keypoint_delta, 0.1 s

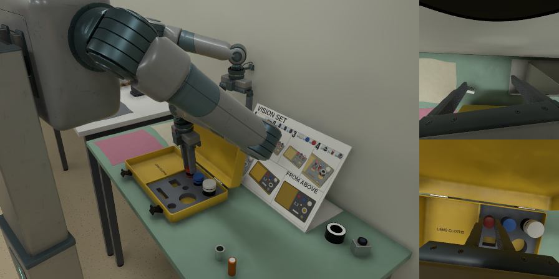R -71 680 1051, 8 100 5, 55 0 -83, 32. L 108 567 1285, 0 100 0, 70 0 -71, 128. Base. Camera 743, 0 47 88, 100 -1 0

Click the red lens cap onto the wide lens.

R500505500518500473483500526 L500500500
